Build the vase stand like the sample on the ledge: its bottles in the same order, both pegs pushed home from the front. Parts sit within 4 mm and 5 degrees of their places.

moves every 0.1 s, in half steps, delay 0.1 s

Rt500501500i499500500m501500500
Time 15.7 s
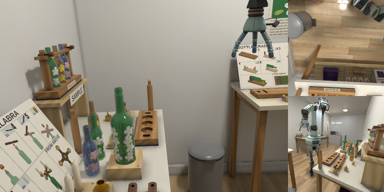C518 R615540506500600501453501412142t500418647i571541647m429541647e642434436

R498500501t500512500i490494500m510494500
R496500501
R496500501t500511499i491495499m509495499
Rt500507499i491495499m509495499
Rt500506500i490495500m510495500
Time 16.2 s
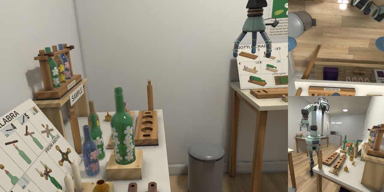C518 R614540507500600501453501412122t500431647i560534647m440534647e642434436

Rt500505500i490494500m510494500
Rt500506500i489494500m511494500
Rt500507500i490494500m510494500
Rt500508500i490494500m510494500
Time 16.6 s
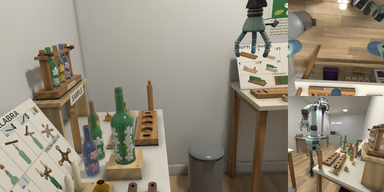C518 R614540507500600501453501412098t500439646i547528647m453528647e642434436

Rt500508500i490494500m510494500
Rt500508500i490494500m510494500
Rt500509500i490494500m510494500
Rt500510500i490494500m510494500
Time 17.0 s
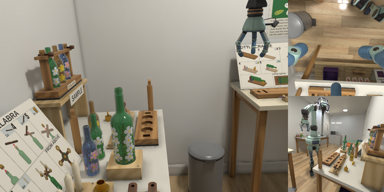C518 R614540507500600501453501412074t500448647i536521647m464521647e642434436

Rt500512500i490494500m510494500
Rt500512500i496497500m504497500
Rt500512500i496497500m504497500
Rt500511500 B504499504
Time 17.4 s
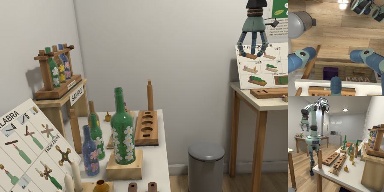C518 R614540507500600501453501412050t500462647i527515647m473515647e642434436

Rt500504499i492495498m508495498 B514497512
Rt500502500i499500500m501500500 B525494522
Rt500505499i493497498m507497498 B536491531
Rt500501501i502502501m498502501 B546489539
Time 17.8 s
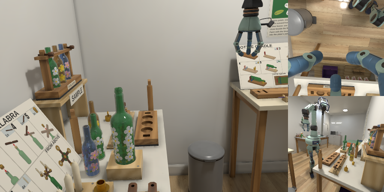C518 R605539509500600501457501410039t500469646i522513646m478513646e634434442

Rt500503499i497498499m503498499 B553488545
Rt500500501i504502501m496502501 B559488550
B563487554
Ri503502501m497502501 B563487554
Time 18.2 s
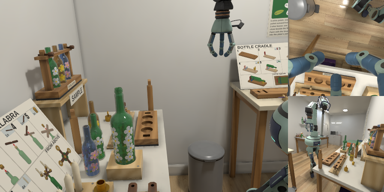C518 R574540518500600501470501404036t500472646i522513646m478513646e611434456

B563487555
B559488552
B554489547
B548490541
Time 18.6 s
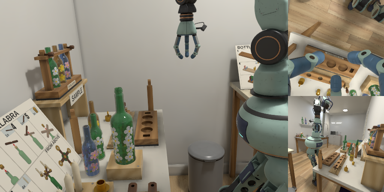C518 R538540522500600501486501401040t500472647i524514647m476514647e586434466

B540491535
B530493526
B519495517
B508498507
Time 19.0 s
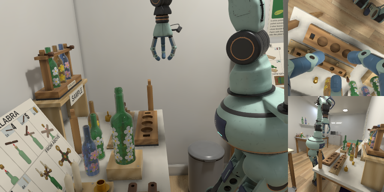C518 R516540521500600501496501400040t500472647i524514647m476514647e572434470

hold
hold
hold
hold
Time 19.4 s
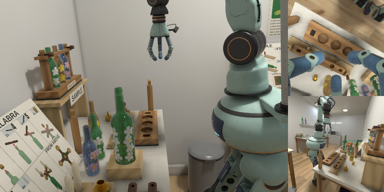C518 R516539521499600501497501400040t500472647i524514647m476514647e572434470

hold
hold
hold
R496506511
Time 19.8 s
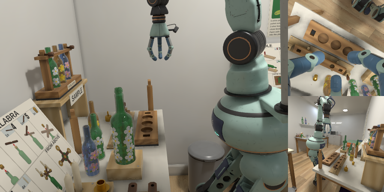C518 R516540521500600501497501400040t500472647i524514647m476514647e572434470

R492512525500502500500
R485522544500508500500
R477532563500514500500
R472542578500522500500
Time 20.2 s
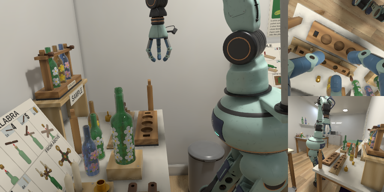C518 R513543528500600500492500400040t500472647i524514647m476514647e564437477

R471544587501528502500
R471546590501530502500
R469546591501532502500
R469546588501530502500
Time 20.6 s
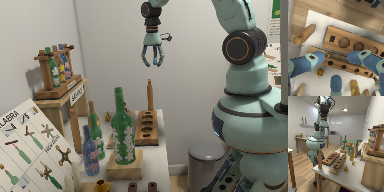C518 R507553547500600500472500404040t500472647i524514647m476514647e552445493

R469548585501528502500
R475554570501524502500
R483560551502518499500
R491548526
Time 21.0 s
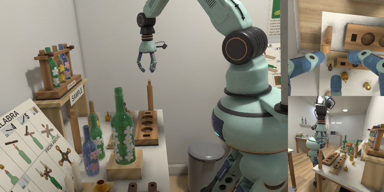C518 R501564564499600500454499411040t500472647i524514647m476514647e544455507

R496534508501502502500
R500514500
hold
R500500500
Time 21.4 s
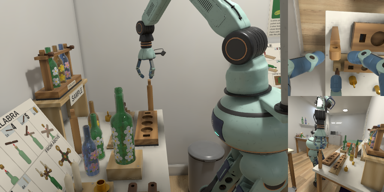C518 R500570566499600500452500412040t500472647i524514647m476514647e542458509

hold
R500502500
R500510500
R501522502
R501540502
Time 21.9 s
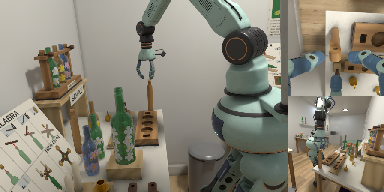C518 R500573566499600500452500412040t500472647i524514647m476514647e542459510

R501552502
R501558502
R500554500
R500538500
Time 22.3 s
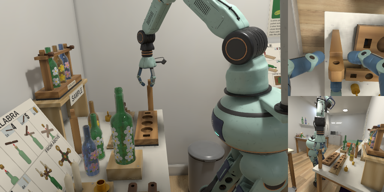C518 R500585566499600500452500412040t500472647i524514647m476514647e538464514

R500524500
hold
hold
R500500500
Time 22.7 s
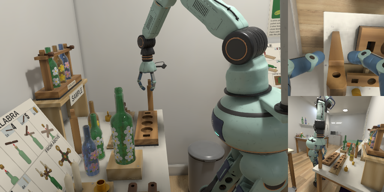C518 R500588567499600500452500412040t500472647i524514647m476514647e537466515

Rt500512500i490494500m510494500
hold
Rt500503499i498499499m502498499
Rt500506498i493496497m507496497
Rt500508496i490494495m509495495
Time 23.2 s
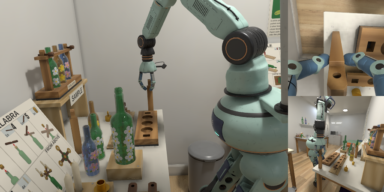C518 R500588567499600500452500412024t500480647i518511647m483510646e537466515

hold
Rm507496497
Rt500505498i494495497m505497498
Rt500504498i496495498m503498499
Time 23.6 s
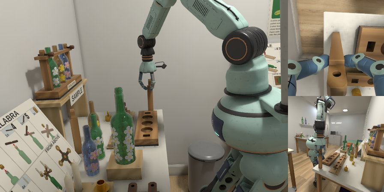C518 R500588567499600500452500412019t500483646i515510646m486508645e537466515

hold
hold
R500488500t500505498
R499476496502500499500
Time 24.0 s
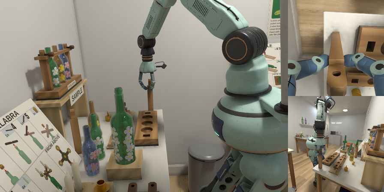C518 R500588566499600500452500412019t500482646i516510646m486508645e538465515

R495462481505502496500
R488452463508502494500
R479456437514502488500t500506498i494494497
R472466417519504482500i493493496m504498498
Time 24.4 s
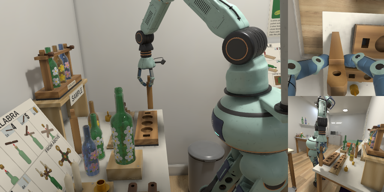C518 R499579561503600505451505413019t500482646i516510646m486508645e538459506

R469472406519504482500t500507497m505497498
R470478411516502484500
R477492428508502491500i493493496
R485506450
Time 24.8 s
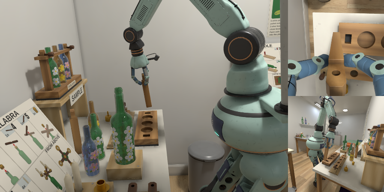C518 R492573542515597518451523416019t500482646i516510646m486508645e535455493

R492518475
R498522491
R500514497
R500504500
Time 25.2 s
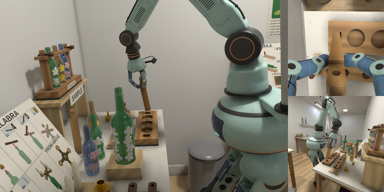C518 R491577537515597517450523416018t500482646i516510646m486508645e533456492

hold
Ri493492496
hold
R498504501
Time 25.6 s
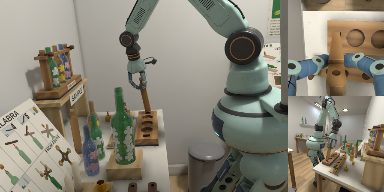C518 R491577537515597517450523416018t500482646i516509646m486508645e533456492

R498508501502502499500
R498510501
R498510501
R500508500
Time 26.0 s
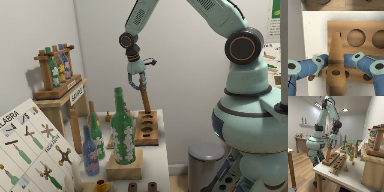C518 R491579537516597518450523417018t500482646i516509646m486508645e532457493

R499504498
R496502495
R495502497
R495500497i493492496m503498499
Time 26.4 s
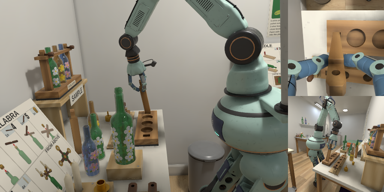C518 R490580537516597518450523417018t500482646i516509646m486508645e531458493

R496500495
hold
R501500502497500503500
R505500506495500504500
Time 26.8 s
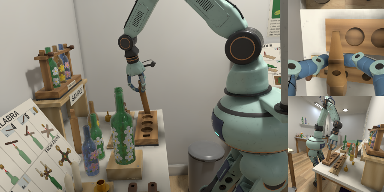C518 R490580536516597517450523417019t500482646i516509646m486508646e531458493

R508500509494500505500
R508500509492500506500
R508500509492502506500
R508502509494502505500
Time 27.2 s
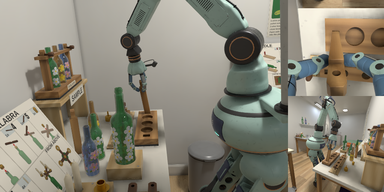C518 R491580538511599513449517416019t500482646i516509646m486508646e533457495

R509502511494500505500
R508500509494500505500
R508500509494500505500
R509502508494500505500
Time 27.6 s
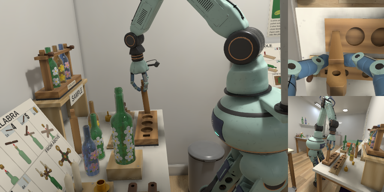C518 R492581540508599508448511415019t500482646i516509646m486508646e535457497

R508502509494500505500
R508502509494500505500
R506504508495500504500
R506506508495500504500
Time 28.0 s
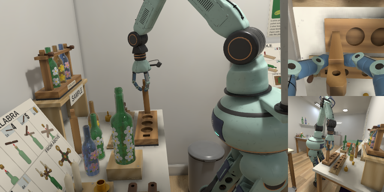C518 R494581542504600503448505415019t500482646i516509646m486508646e536457499

R506506508
R505508506498500501500
R503510503498500501500
R500510500
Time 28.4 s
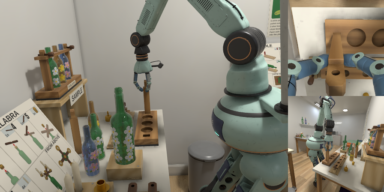C518 R495583543502600501448502415019t500482646i516509646m486508646e536458501

R500512500i492491495m502498499
R502512499
R502510499
R500504500
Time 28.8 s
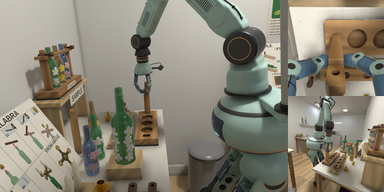C518 R495586543502600501448502415019t500482646i516509646m486507646e535459502

Rt501507497i493492496
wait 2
Rt500504498i496495497m501499499
Rt500501500i499499500m500499500
Rt500498500i502501500m498501500
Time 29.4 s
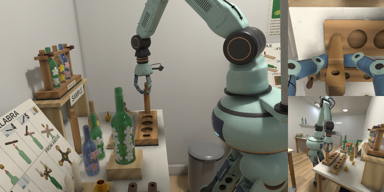C518 R495586543502600501448502415019t500481646i516509646m486507646e535459502

Rt500496500i503502500m497502500
Rt500492500i507504500m492505500
Rt500493500i507504500
Ri504502501m494504501
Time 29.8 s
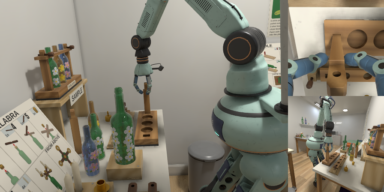C518 R495586543502600501448502415033t500474647i522513646m480511646e535459502

hold
hold
hold
hold
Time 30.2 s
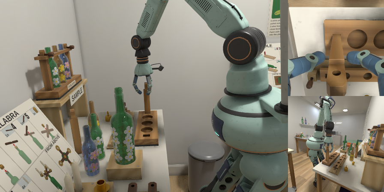C518 R495586543502600501448502415037t500473647i523513647m477513647e535459502

hold
hold
hold
hold
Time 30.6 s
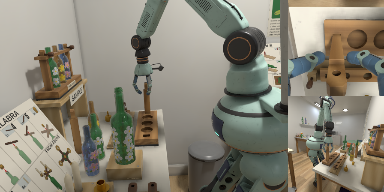C518 R495586543502600501448502415037t500473647i523513647m477513647e535459502

hold
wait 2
R500486500
R500470500
R500446500
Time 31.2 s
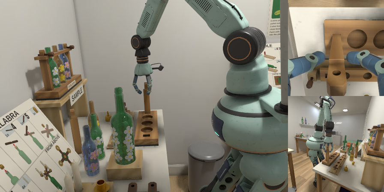C518 R495584543502600501448502415037t500473647i523513647m477513647e536457501

R499426498
R495426494
R486438486
R465456464500496500500
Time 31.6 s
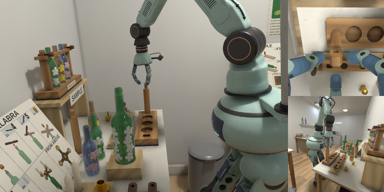C518 R495569542501600501448502415037t500473647i523513647m477513647e542451495

R446468441500492500500
R431480427498488501500
R426490421498486501500i501501500m499501500
R425496416498484501500
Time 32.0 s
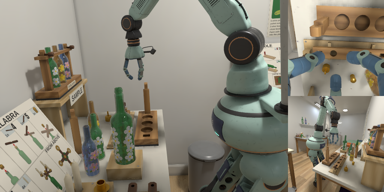C518 R482563529501600501454502411037t500473647i523513647m477513647e539450488

R427498418498482501500
R425500419498482501500
R426502421498482501500
R425500416497482503500
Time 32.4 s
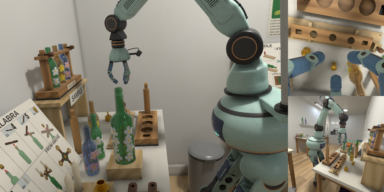C518 R466562511501600501466501406039t500473647i524514647m476514647e532454482

R427500418497482503500
R425500419500482503500
R425502419500484503500
R427502418498486501500
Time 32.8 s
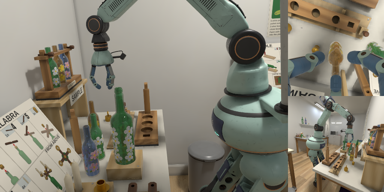C518 R449562493500600501479501402039t500473647i524514647m476514647e523460475

R427502418498490501500
R425504419
R428508422498498501500
R437520430
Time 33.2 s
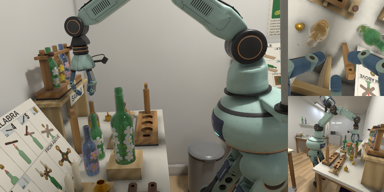C518 R433563475499600500485500401039t500473647i524514647m476514647e513471468

R447530440
R469532466
R487528487
R499516498
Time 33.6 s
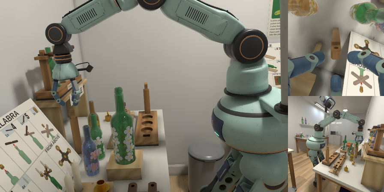C518 R423569464499600500485500401039t500473647i524514647m476514647e506481464

hold
hold
R498510501
R500524503
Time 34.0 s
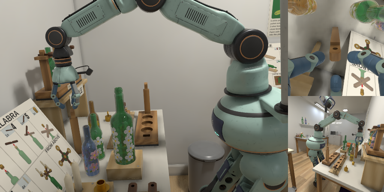C518 R423570464499600500485499401039t500473647i524514647m476514647e506481464

R500542503
R498554501
R500558500
R500554500
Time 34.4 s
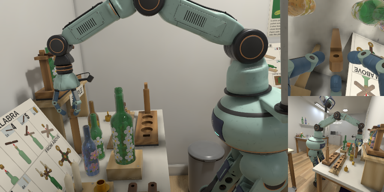C518 R423580464499600500485499401039t500473647i524514647m476514647e504486465

R500540500
R500524500
hold
hold
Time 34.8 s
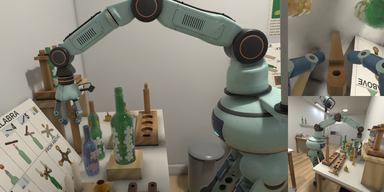C518 R423588464499600500485499401039t500473647i524514647m476514647e502489465

hold
R500500500t500512500i489494500m510494500
Rt500503499i496497498m504498499
Rt500506498i491494496m508495497
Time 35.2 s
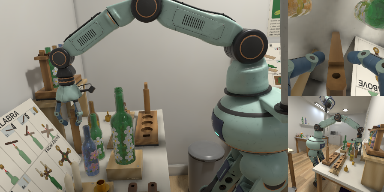C518 R423588464499600500485499401030t500478647i520512647m480512647e502489465

Rt500505500i495497500m505497500
Rt500503501i498499501m502499501
Rt500498501i502501501m498501501
Rt500500498i497497497m502499498
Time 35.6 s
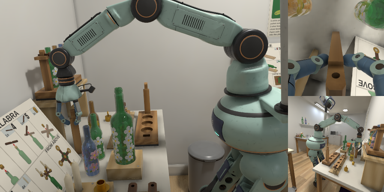C518 R423588464499600500485499401022t500481647i516510647m484509647e502489464

Rt500505497i493495495m507496496
Ri493496498m507496498
Rt500505499i496498499m504498499
Rt500505499i496497499
